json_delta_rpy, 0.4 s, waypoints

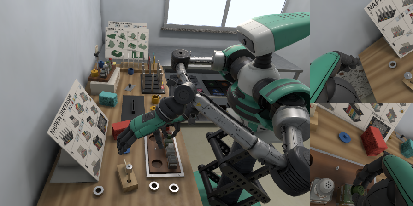R 410 31 91, 4 -1 -100, 94 -34 4, 13, tips 15 32 124, 24 58 126, 6 61 125, -10 43 56, -22 41 51. L 558 321 303, 0 -1 -100, -100 0 0, 96, tips 15 12 123, 21 -106 124, 4 -106 125, -13 -107 122, -28 -104 102. Base. Camera 587 791 751, -11 -84 -53, -99 8 7

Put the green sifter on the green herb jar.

{"right": {"position": {"x": -0.9, "y": -0.5, "z": -1.6}, "rotation": {"roll": 0.0, "pitch": -0.1, "yaw": -0.5}, "grip": 0.15, "thumb": {"thumb_x": 0.0, "thumb_y": -1.1, "thumb_z": 0.0}, "index": {"index_x": 0.0, "index_y": 0.9, "index_z": 0.0}, "middle": {"middle_x": 0.0, "middle_y": 0.9, "middle_z": -0.1}, "ring": {"ring_x": 0.2, "ring_y": -0.5, "ring_z": 0.1}, "little": {"little_x": 0.4, "little_y": -0.1, "little_z": 0.2}}}
